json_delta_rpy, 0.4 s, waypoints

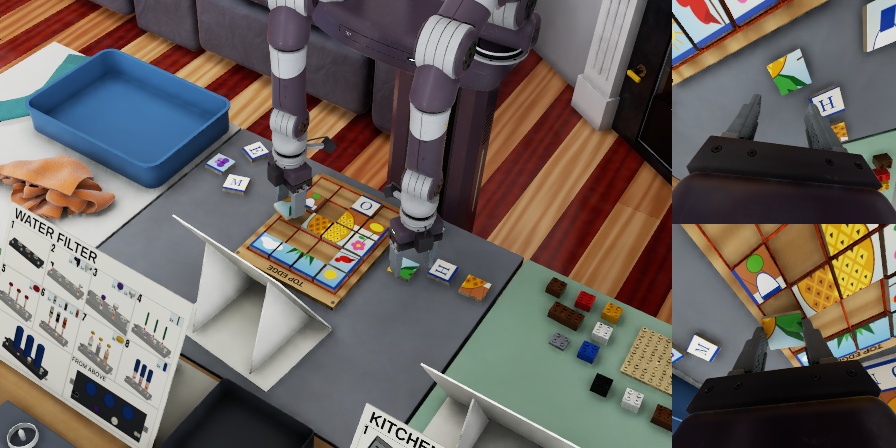R 368 -90 61, 0 0 -100, 35 94 0, 50. L 368 211 57, 0 0 -100, -83 56 0, 62. Base. Camera 1512 750 1389, -60 -38 -70, -56 83 3

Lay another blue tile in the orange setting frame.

{"right": {"position": {"x": 22.4, "y": 35.0, "z": -2.9}, "rotation": {"roll": 0.2, "pitch": 0.2, "yaw": -39.4}, "grip": 0.49}, "left": {"position": {"x": -34.7, "y": 67.1, "z": -4.5}, "rotation": {"roll": -0.1, "pitch": 0.1, "yaw": 20.5}}, "base": {"forward": -0.1, "left": 0.0, "turn_left": 0.0}}
